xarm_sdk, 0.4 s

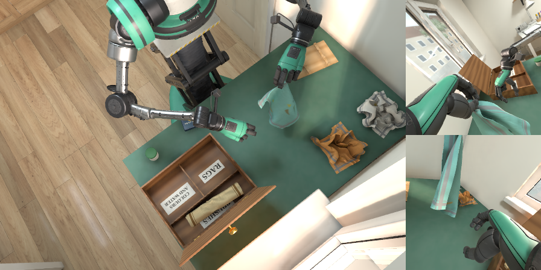R 493 -72 946, 0 32 -95, 85 50 17, 47, tips 15 16 124, 23 78 126, 6 78 125, -10 40 66, -21 39 59. L 497 81 1149, 21 -37 -91, -42 80 -42, 0, tips 16 -44 121, 23 -54 124, 5 -54 124, -10 -43 56, -22 -42 51. Base. Camera 867 -359 2203, -34 11 -93, 58 80 -12
right.set_servo_cartesian([493.2, -71.6, 946.1, 169.7, -15.8, 123.6])
right.set_gripper_position(416)
right.move_thumb(15.1, 15.8, 124.4)
right.move_index(23.4, 77.8, 125.6)
right.move_middle(6.0, 77.8, 125.4)
right.move_ring(-9.6, 40.0, 66.5)
right.move_little(-21.3, 39.3, 59.3)
left.set_servo_cartesian([497.3, 80.8, 1149.5, -155.0, 0.7, -152.2])
left.set_gripper_position(0)
left.move_thumb(16.2, -44.5, 121.2)
left.move_index(23.1, -54.0, 123.8)
left.move_middle(5.5, -53.9, 123.7)
left.move_ring(-10.5, -42.6, 55.8)
left.move_little(-22.0, -41.9, 50.8)
base.move(0.0, 0.0, 0.0)

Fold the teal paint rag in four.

right.set_servo_cartesian([493.5, -62.7, 964.0, 172.0, -22.4, 124.7])
right.set_gripper_position(391)
right.move_thumb(15.1, 17.0, 124.4)
right.move_index(23.4, 76.1, 125.6)
right.move_middle(6.0, 76.3, 125.4)
right.move_ring(-9.6, 40.0, 65.4)
right.move_little(-21.5, 39.5, 60.0)
left.set_servo_cartesian([489.8, 80.4, 1155.0, -155.0, 0.3, -163.2])
left.move_thumb(16.3, -49.0, 119.4)
left.move_index(22.9, -51.5, 122.5)
left.move_middle(6.1, -51.2, 122.5)
left.move_ring(-10.7, -42.7, 55.7)
left.move_little(-21.3, -41.1, 51.4)
base.move(0.2, 0.0, 0.0)
